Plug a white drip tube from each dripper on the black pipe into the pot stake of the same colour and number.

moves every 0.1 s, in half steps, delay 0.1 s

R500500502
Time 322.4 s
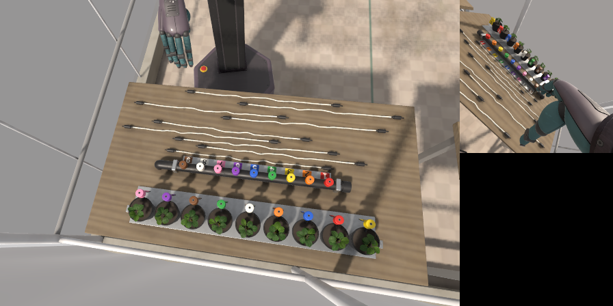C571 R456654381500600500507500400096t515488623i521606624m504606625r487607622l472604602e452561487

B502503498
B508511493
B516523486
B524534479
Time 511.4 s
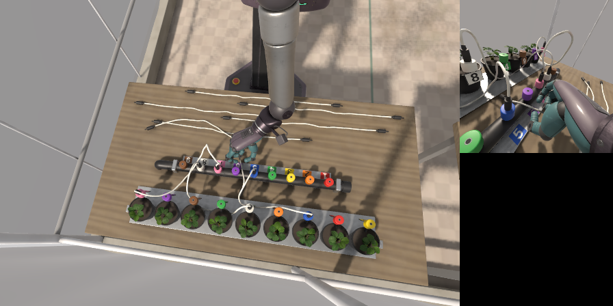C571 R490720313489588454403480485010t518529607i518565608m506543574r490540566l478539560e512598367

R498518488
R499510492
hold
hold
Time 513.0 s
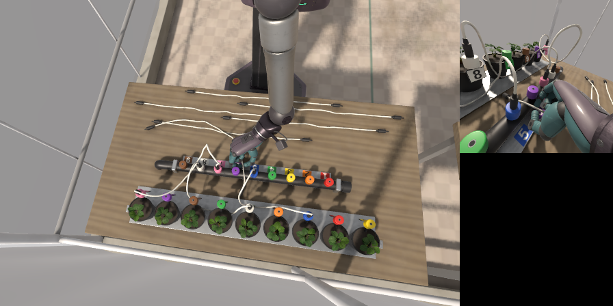C571 R490723311489588454403480485000t517531607i520549608m506543574r490540566l478539560e512601366

Rt500507497i500496497m500500498r500500498l500500499
Rt500505500i500498499m500501500r500499500l501500500
Rt500505501m500500501
Rt500503499i501496498m500500501
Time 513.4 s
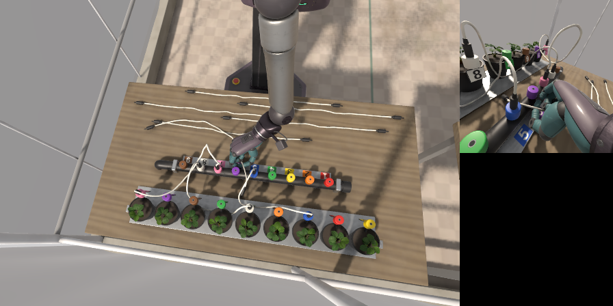C571 R490723311489588454403480485000t517534607i519550608m506544574r490540566l479539559e512601366

Rt501508495i502491494m500500497r500501498l500500498
Rt502513493i503487491m500500497r500500497
Rm500500497r500500497l500500497
Rt501512494m500500497r500500497
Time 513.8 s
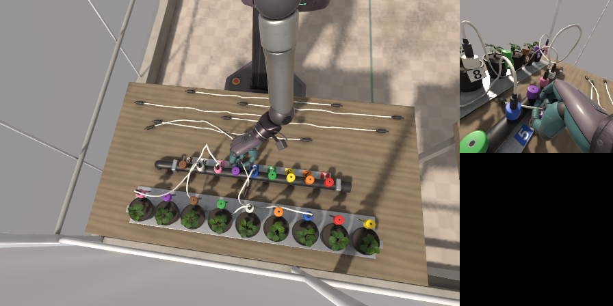C571 R490723311489588454403480485000t518535606i520549607m506543571r490540563l479539557e512601366

Rm500500497r500500497l501501498
Rm500500497r500500497l501501498
Rm500500497r500500497l500501498
Rm500500497l500500498
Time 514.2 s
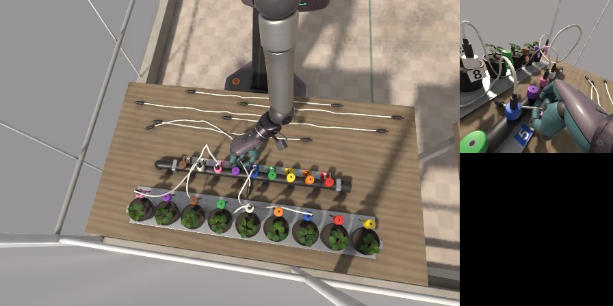C571 R490723311489588454403480485000t518535606i520549607m506544567r490540559l479541554e512601366

Rm500500497r500501497l500500498
Rm500500497l500501498
Rm500501498l500501498
Rm500501498r499501499
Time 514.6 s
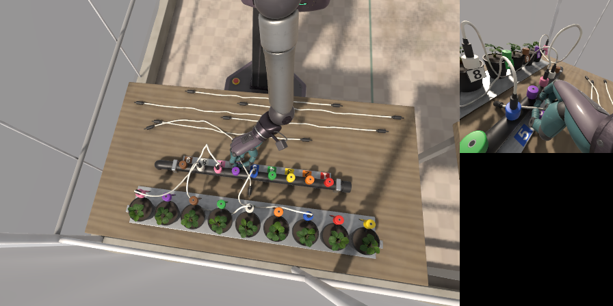C571 R490723311489588454403480485000t518535606i520549607m506544563r490541557l478541552e512601366

hold
Rr500502499
R498498502
R499494504498500498500
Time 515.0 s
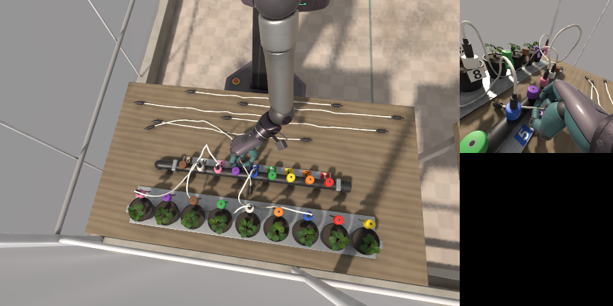C571 R490723311489588454403480485000t518535606i520549607m506545563r490542556l478541551e512601366

R499488506496500499500
R498484511491500497500
R498480512488500498500
R496476515486500498500
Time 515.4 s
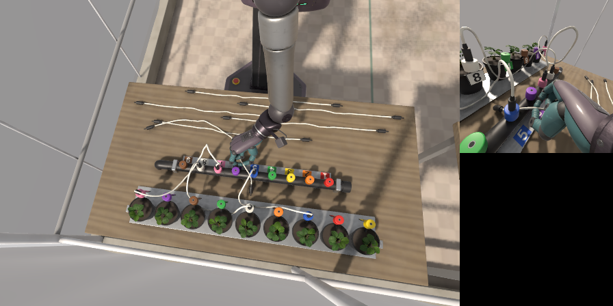C571 R490721312490586450403481486000t518535606i520549607m506545563r490543556l478541551e512599367

R497474517484500499500
R497472519482500499500
R496476525483500497500
R496478529485500496500
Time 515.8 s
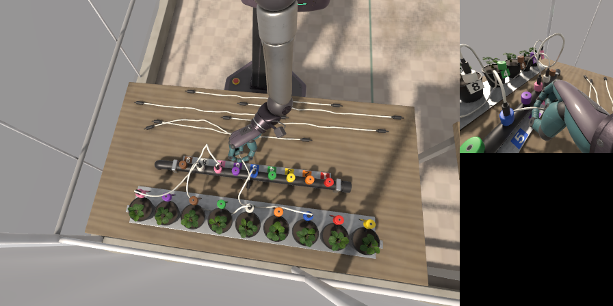C571 R489716314491581442403480488000t518535606i520549607m506545563r490543556l478541551e511596368

R495480533489500498500
R496482537
R494486541
R495490545
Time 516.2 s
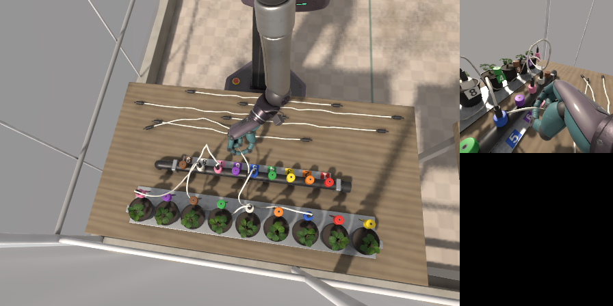C571 R489713320492578439403481489000t518535606i520549607m506545563r490543556l478541551e510594369

R493492546
R493492546
R495494543
R495494543
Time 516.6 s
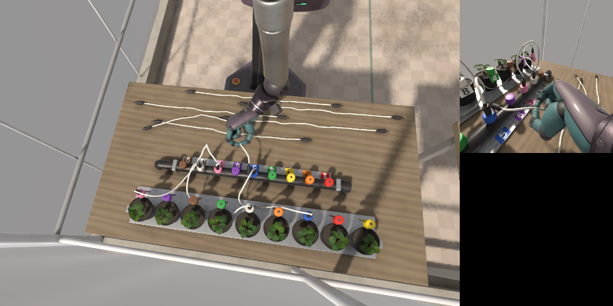C571 R488712328492578438403481489000t518535606i520549607m506545563r490543556l478541551e509592370

R496494539
R495494533
R496496525
hold
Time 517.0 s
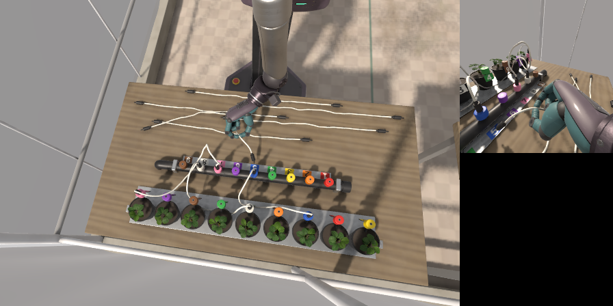C571 R487711334492578439403481489000t518535606i520549607m506545563r490543556l478541551e508591371

hold
hold
hold
hold
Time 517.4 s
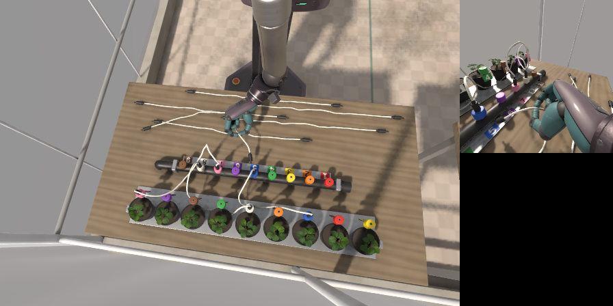C571 R487711334492578439403481489000t518535606i520549607m506545563r490543556l478541551e508591371

hold
R499498504
R499498504500496500500
R499500504502494500500
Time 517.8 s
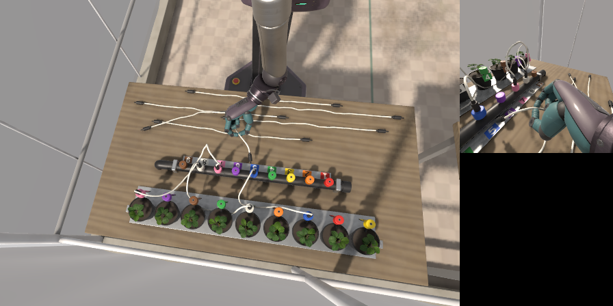C571 R487711334492578439403481488000t518535606i520549607m506545563r490543556l478541551e508591371

R497502505504492499500
R497502505504490499500
R495502507506486497500
R495502507506482497500
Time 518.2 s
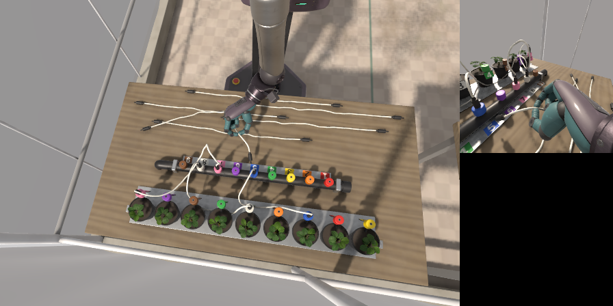C571 R487712335497580441404482481000t518535606i520549607m506545563r490543556l478541551e507590371

R495504507508480497500
R493506509510478498500
R494506511510476498500
R494508511512472498500
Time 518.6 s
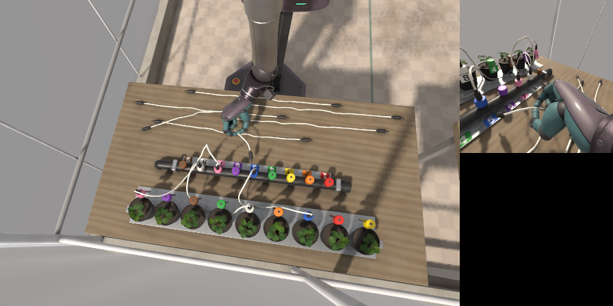C571 R486713336504583445406484469000t518535606i520549607m506545563r490543556l478541551e504589373

R494508511512470496500
R491508509514468496500
R492508511514466496500
R492508511514466496500
